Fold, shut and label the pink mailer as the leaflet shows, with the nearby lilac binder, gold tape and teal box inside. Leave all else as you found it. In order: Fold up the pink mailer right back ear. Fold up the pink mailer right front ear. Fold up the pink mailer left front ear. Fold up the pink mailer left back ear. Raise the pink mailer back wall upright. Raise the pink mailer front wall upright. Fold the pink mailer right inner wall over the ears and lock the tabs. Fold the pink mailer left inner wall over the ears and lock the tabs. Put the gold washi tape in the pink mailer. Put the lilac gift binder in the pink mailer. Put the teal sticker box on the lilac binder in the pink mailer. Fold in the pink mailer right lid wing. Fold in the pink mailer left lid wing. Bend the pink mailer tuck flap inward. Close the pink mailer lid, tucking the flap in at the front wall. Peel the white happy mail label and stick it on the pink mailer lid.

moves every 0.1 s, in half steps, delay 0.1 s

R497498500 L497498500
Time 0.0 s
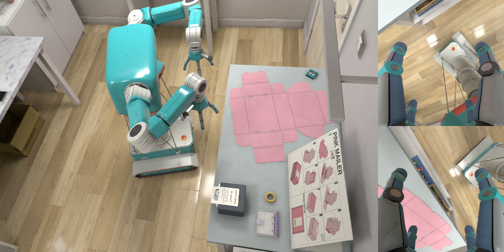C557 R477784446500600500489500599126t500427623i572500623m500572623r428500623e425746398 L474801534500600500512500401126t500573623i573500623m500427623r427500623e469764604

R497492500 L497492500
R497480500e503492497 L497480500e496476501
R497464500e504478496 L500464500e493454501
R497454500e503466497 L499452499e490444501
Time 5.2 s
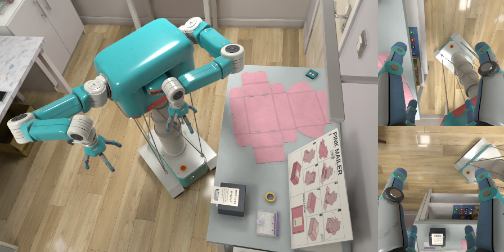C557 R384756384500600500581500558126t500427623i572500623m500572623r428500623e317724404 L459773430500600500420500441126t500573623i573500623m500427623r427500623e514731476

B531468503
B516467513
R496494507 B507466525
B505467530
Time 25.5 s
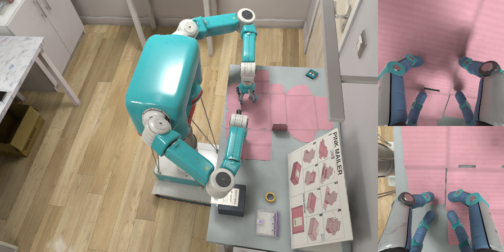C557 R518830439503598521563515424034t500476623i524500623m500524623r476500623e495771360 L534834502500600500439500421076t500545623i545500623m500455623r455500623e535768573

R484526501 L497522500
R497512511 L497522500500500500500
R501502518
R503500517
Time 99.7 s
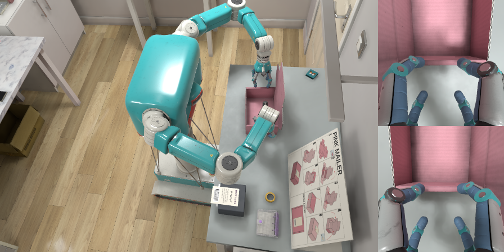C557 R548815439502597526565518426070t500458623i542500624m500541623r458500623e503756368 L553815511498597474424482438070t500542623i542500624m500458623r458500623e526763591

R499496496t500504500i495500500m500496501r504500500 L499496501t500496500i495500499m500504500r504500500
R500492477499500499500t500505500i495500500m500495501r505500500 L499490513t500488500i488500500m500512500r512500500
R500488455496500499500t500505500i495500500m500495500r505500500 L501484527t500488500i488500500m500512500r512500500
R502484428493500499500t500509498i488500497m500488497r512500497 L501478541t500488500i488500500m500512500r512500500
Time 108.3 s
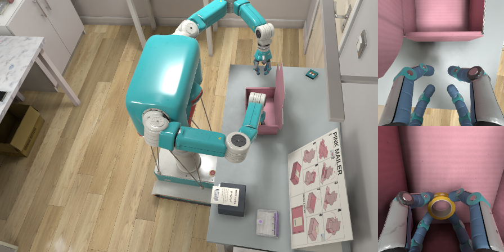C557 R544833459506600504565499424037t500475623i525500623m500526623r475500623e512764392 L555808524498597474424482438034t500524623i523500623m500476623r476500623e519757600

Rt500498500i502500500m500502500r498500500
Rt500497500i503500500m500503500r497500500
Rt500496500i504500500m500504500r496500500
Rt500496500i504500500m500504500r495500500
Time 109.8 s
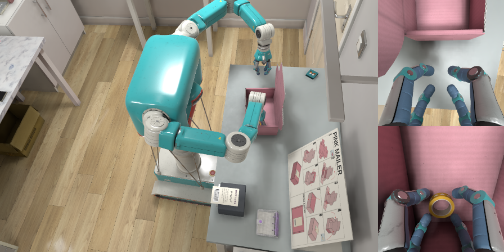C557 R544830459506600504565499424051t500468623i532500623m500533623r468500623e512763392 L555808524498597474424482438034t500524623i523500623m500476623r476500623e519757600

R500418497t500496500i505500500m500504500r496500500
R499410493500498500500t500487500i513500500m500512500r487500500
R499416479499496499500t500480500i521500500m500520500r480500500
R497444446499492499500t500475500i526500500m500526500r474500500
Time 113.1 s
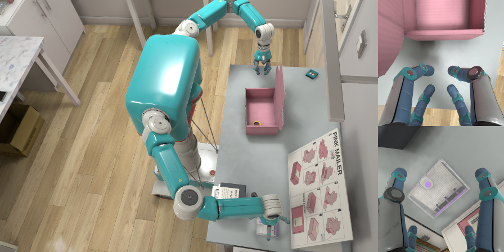C557 R541824337506600503598494483126t500427623i573500623m500573623r427500623e467753336 L555808524498597474424482438034t500524623i523500623m500476623r476500623e519756600

R496544501
R497536500
R497520500
hold
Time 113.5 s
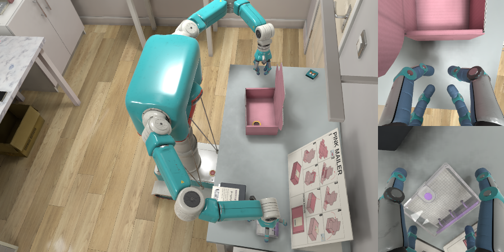C557 R540832337506600503599495484126t500427623i573500623m500573623r427500623e468756336 L555808524498597474424482438034t500524623i523500623m500476623r476500623e519756600

hold
Rt500505500i495500500m500496500r504500500
Rt500512500i488500500m500488500r512500500
Ri488500500
Rt500509499i489500499m500490499r510500499
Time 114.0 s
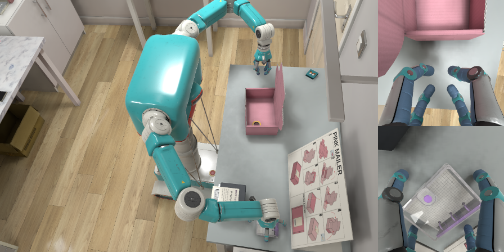C557 R540833337506600503599494484122t500432624i567500624m500568624r432500624e468757336 L555808524498597474424482438034t500524623i523500623m500476623r476500623e519756600

Rt500507500i489500500m500490500r510500500
Rt500506500i488500500m500489500r511500500
Rt500505500i488500500m500488500r512500500
Rt500506500i501500500m500489500r499500500
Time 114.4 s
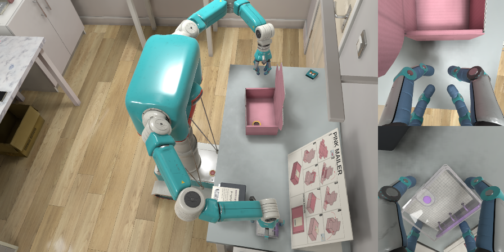C557 R540833337506600503599494484097t500443623i555500623m500554623r444500623e468757336 L555808524498597474424482438034t500524623i523500623m500476623r476500623e519756600

Rt500507500m500489500
Rt500508500m500501500
Rt500499500i498500500m500499500r502500500
Rt500501500i491500500m500492499r509500500
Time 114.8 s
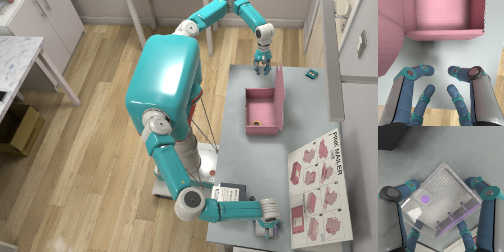C557 R540833337506600503599494484084t500449623i555500623m500547624r443500623e468757336 L555808524498597474424482438034t500524623i523500623m500476623r476500623e519756600

Rt500505500i483500500m500482498r517500500
Rt500510500i481500500m500480497r519500500
Rt500511500r517500500
Rm500484498
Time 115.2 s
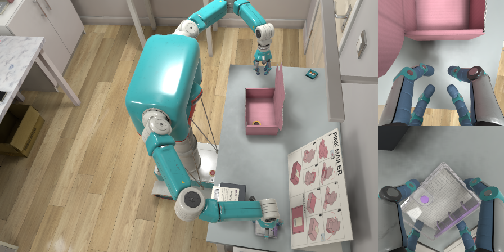C557 R540833337506600503599494484082t500449624i552500623m500544623r447500623e468757336 L555808524498597474424482438034t500524623i523500623m500476623r476500623e519756600

hold
Ri484500499
Rt500511499
R499492501
R499466501
R500436500
R500412503
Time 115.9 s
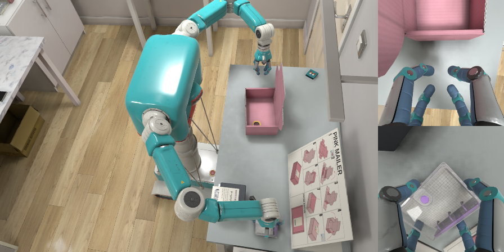C557 R540831337506600503599495484082t500449623i552500623m500544623r447500623e468756336 L555808524498597474424482438034t500524623i523500623m500476623r476500623e519756600

R499404507
R500414528
R501440552e504466504
R502464579e513478507
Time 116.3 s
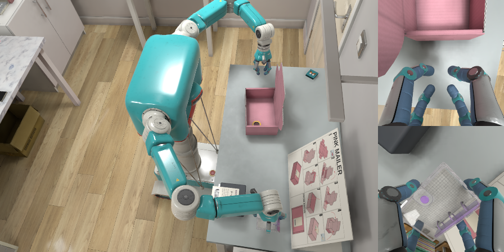C557 R541813340506600503599494484082t500449623i552500623m500544623r447500623e466748335 L555808524498597474424482438034t500524623i523500623m500476623r476500623e519756600

R504484598500498500500i484499500r517499500
R505496608i484499500r517499500
R505496608500498500500i484498499m500483498r517499500
R504496612501498501500i484498499r517498500
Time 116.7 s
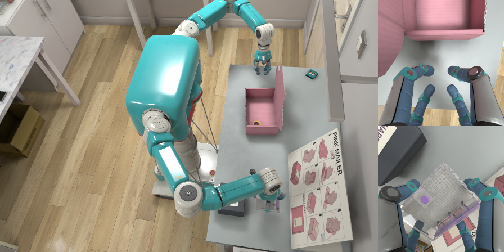C557 R542808362506600503599494485082t500449623i552500623m500544623r447500623e472745338 L555808524498597474424482438034t500524623i523500623m500476623r476500623e519757600

R504496612501498501500i484498499r517498500
R504498609i484498499r517498500
R504498609501498499500i484498499r517498500
R505496610i484498499r517498500
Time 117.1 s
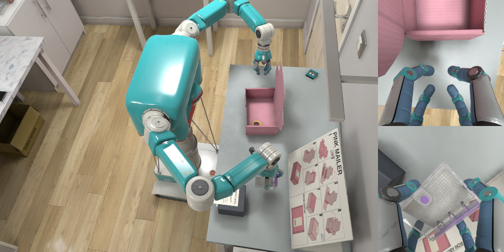C557 R544809383506600503599495486082t500449623i552500623m500544623r447500623e480746343 L555808524498597474424482438034t500524623i523500623m500476623r476500623e519757600

R505496610500498500500i484498499r517498500e559498551
R505498610i484498499r517498500
R505496608500498500500i484498499r517498500
R504498609501498501500i484498499m499483498r517498500
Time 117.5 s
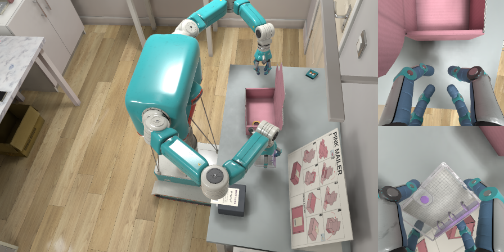C557 R546808407506600503599494487082t500449623i552500623m500544623r447500623e492747353 L555808524498597474424482438034t500524623i523500623m500476623r476500623e519756600

R505496610i484497499m499483498r517497500
R505496610501498499500i484497499m499483498r517497500
R504496609i484497499m499483498r517497500
R505496608500496500500i484497499m499483498r517497500
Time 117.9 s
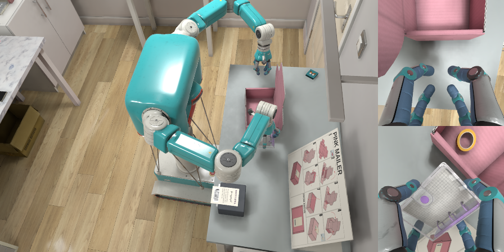C557 R548809430506600503599495489082t500449623i552500623m500544623r447500623e504749369 L555808524498597474424482438034t500524623i523500623m500476623r476500623e519756600

R505498608i484497499m499483498r517497500
R505498608i484497499m499483498r517497500
R505496610501498499500i484497499m499483498r517497500
R505496610i484497499m499483498r517497500
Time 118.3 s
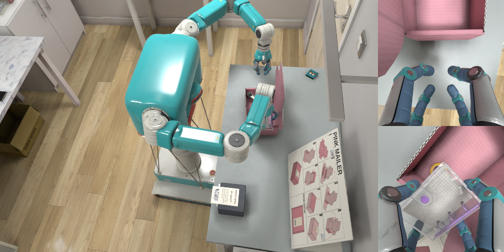C557 R549809454505600503599495490082t500449623i552500623m500544623r447500623e512750388 L555808524498597474424482438034t500524623i523500623m500476623r476500623e519756600

R505496608i484497499m499484498r517497500
R504496589500498500500i485497499m499484498r517497500
R503496565i485497499m499484498r517497500
R501498535i485497499m499484498r517497500
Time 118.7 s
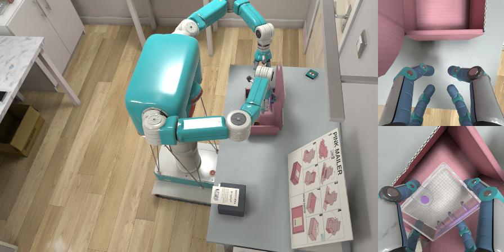C557 R551809476505600503600495491082t500449623i552500623m500544623r447500623e515750410 L555808524498597474424482438034t500524623i523500623m500476623r476500623e519756600

Ri484497499m499484498r517497500
Ri484497499m499484498r517497500
R499496499i485496499m499484498r517497500
R497500500i485496499m499484498r517496500
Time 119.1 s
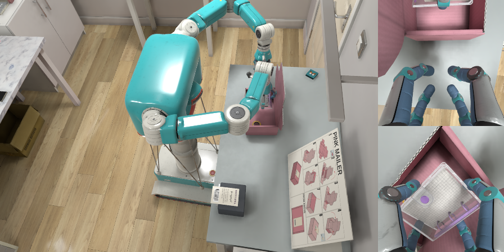C557 R551809480505600504600495492082t500449623i552500623m500544623r447500623e514750415 L555808524498597474424482438034t500524623i523500623m500476623r476500623e519756600

R499516499i485496499m499484498r517496500
R497536497500498500500i485496499m499484498r517496500
R497558497i485496499m499484498r517496500
R499572499t500511500i485496499m499484498r517496500
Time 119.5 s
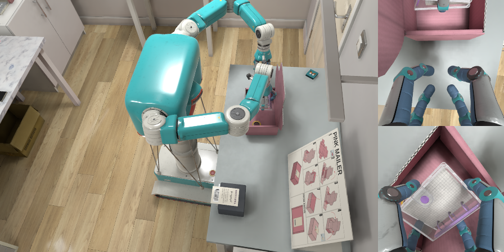C557 R551813480505600504600495492082t500449623i552500623m500544623r447500623e514752415 L555808524498597474424482438034t500524623i523500623m500476623r476500623e519756600

R499572501i485496499m499484498r517496500
R497562503i485496499m499484498r517496500
R497546500i485496499m499484498r517496499
R497530500i485496499m499485498r517496499
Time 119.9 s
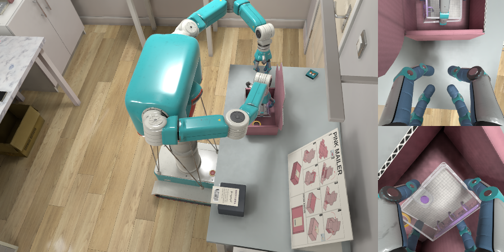C557 R551828480505600503600495493082t500449623i552500623m500544623r447500623e513761416 L555808524498597474424482438034t500524623i523500623m500476623r476500623e519756600

R499512499i485496499m499485498r517496499
Ri485496499m499485498r517496499
Ri485496499m499485498r517496499
Ri485496499m499485498r517496499
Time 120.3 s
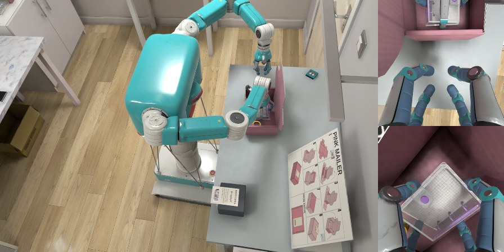C557 R551833480505600504600495493082t500449623i552500623m500545623r447500623e513763417 L555808524498597474424482438034t500524623i523500623m500476623r476500623e519756600

R499498501t500509500i488497500m499488499r513497500 L499498504t500504500i504500500m500496500r496500500
Rt500503500i496499500m500496500r504499500 L503500525503498497500t500512500i512500500m500488500r488500500
Rt500499500i501500500m500501500r499500500 L511504545504496493500t500515500i515500500m500485500r485500500
Rt500498500i502500500m500502500r498500500 L529506555506496492500
Rt500497500i502500500m500503500r497500500 L552504555509496492500
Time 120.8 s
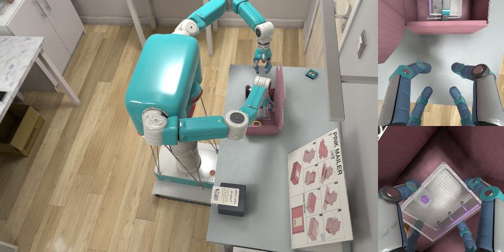C557 R551833480506600503600495493084t500448623i553500623m500546623r446500623e513763417 L556809529500597476424484437052t500534623i532500623m500468623r468500624e517755602

Rt500496500i503500500m500504500r496500500 L579502534510496490500
Rt500490500i511500500m500517500r488500500 L598500513509494489500
Rm500515500 L606498502509494489500
R499494499i506500500r494500500 L606498499510494487500
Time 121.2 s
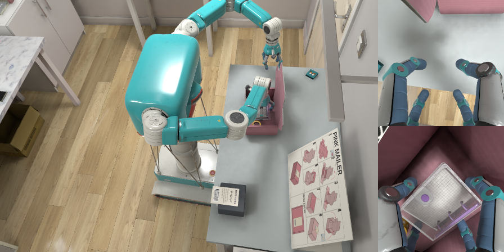C557 R551833480505600504600495493102t500440623i561500623m500556624r437500623e513764417 L575810537509598483426495433065t500539623i539500623m500461623r461500623e522757597

R499478499i501500500r502500500 L606498496510496487500
R500458500i499500500m500503499 L605500495511496489500
R500434500 L603502493510494487500
R499416499t500507500i496500500m500497500r504500500 L605502492510494487500
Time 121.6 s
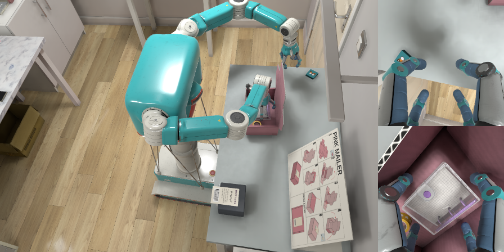C557 R551829480506600504600495493112t500437623i564500623m500562623r436500623e513761416 L595811536516598490428504431065t500539623i539500623m500461623r461500623e530758586

R497412492499502499500t500512500i488500500m500488500r511500500 L602510492509494489500
R496418482499508499500t500511500i488500500m500488500r512500500 L595520493509494489500
R496446456501520499500t500507500i488500500m500488500r512500500 L572532496509496489500
R495472432501528499500t500504500i488500500m500488500r512500500 L547536496507496490500
